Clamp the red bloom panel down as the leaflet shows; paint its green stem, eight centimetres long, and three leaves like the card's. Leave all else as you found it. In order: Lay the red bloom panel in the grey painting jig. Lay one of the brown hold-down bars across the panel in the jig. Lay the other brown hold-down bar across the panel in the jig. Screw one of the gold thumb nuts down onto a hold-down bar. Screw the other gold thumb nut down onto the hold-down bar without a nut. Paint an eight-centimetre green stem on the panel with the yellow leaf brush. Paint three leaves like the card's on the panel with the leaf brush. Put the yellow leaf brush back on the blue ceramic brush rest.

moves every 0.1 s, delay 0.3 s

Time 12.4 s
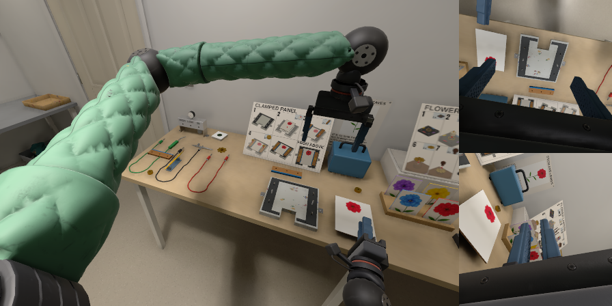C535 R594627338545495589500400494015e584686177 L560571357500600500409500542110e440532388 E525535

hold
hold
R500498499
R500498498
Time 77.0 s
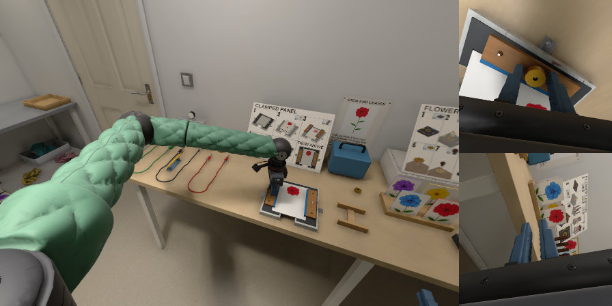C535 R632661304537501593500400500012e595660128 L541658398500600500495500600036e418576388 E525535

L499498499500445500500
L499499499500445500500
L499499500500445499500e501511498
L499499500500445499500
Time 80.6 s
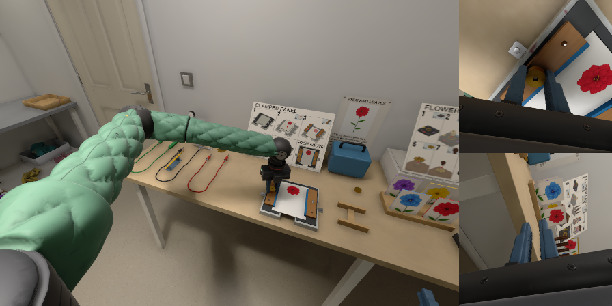C535 R632660304537501593500400500012e596660128 L541657398500600500600500509026e419570389 E525535

L498499499500555500500e504496501
L498499499500553500500
L498499499500537500500
hold
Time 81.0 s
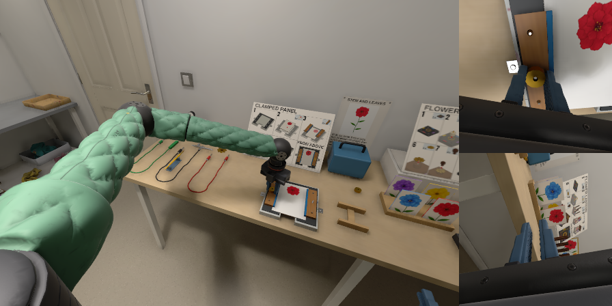C535 R632660304537501593500400500012e595660128 L542658398500600500575500434025e420568389 E525535

L498499499500503500500
hold
hold
L499499499500500500500
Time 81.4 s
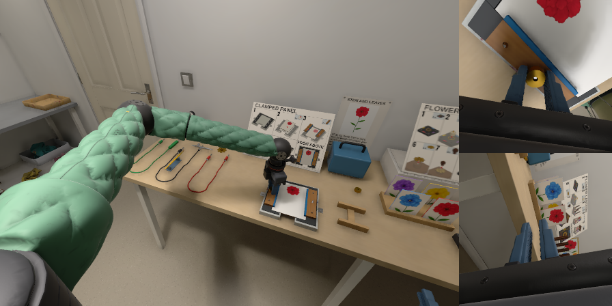C535 R632660304537501593500400500012e595660128 L541658398500600500522500402025e420567389 E525535

hold
hold
hold
L499499499500500500500
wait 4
L499499499500480500511
L498498499500460500500
L498498499500451500500e503505500
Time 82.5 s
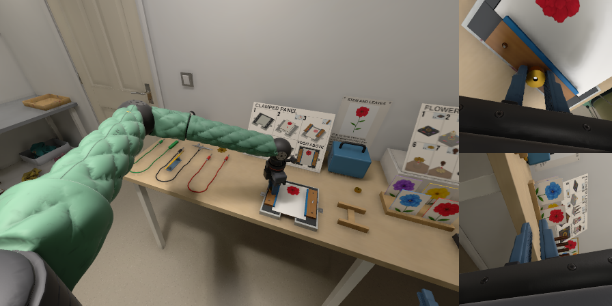C535 R632660304537501593500400500012e595660128 L542658398500600500520500402025e420567389 E525535

L498498499500447500500
L499498500500446500500
L499499500500446500500e504507500
L499499500500445500500
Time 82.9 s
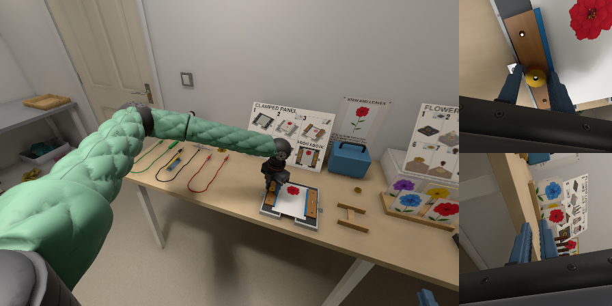C535 R632660304537501593500400500012e595660128 L541658398500600500570500428036e420568389 E525535

L500498500500444500500
L499499499500445500500e503506500
L499499499500446500500
L499498499500445500500
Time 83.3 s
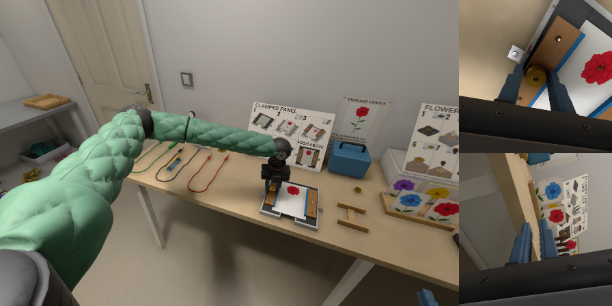C535 R632660304537501593500400500012e596660128 L541657398500600500600500501036e419570389 E525535

L499499499500444500500e501509499
L499499500500445500500
L499499500500445500500e501508499
L499499499500445500500
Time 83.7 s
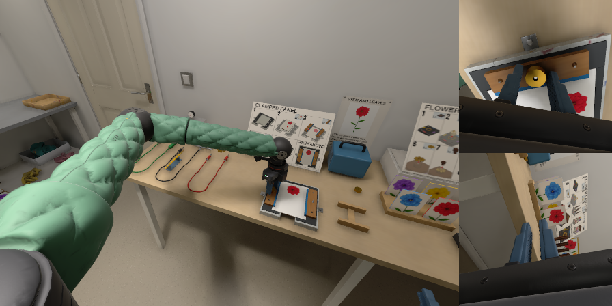C535 R632660304537501593500400500012e596660128 L541657398500600500575500566036e419573388 E525535

L499498499500445500500e501508499
L499499499500444500500
L499498500500445499500e501508499
L499499499500444500500
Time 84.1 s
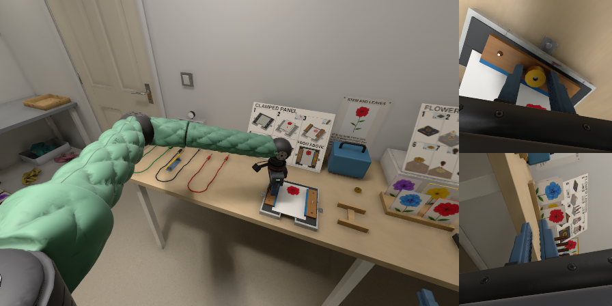C535 R632660304537501593500400500012e596660128 L541658398500600500494500600036e418576388 E525535

L499499500500445500500
L499499500500445500500e503508499
L499498500500445500500
L499498499500444500500
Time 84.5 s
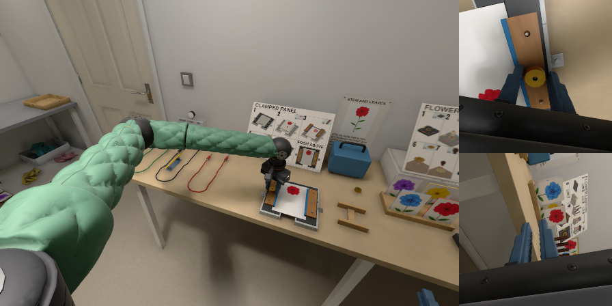C535 R632660304537501593500400500012e596660128 L541657398500600500423500564036e418579387 E525535

L499499499500444500500e501511498
L499499499501446500500
L499498499501445500500e501510498
L499499499500445499500
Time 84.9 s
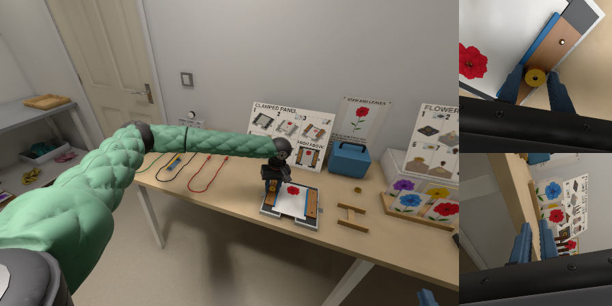C535 R632660304537501593500400500012e596660128 L541657398500600500400500497036e417583387 E525535

L499498500500444499500e501509498
L499499499500452500480
L499499499500490500500
L499499499500531500500e504496502
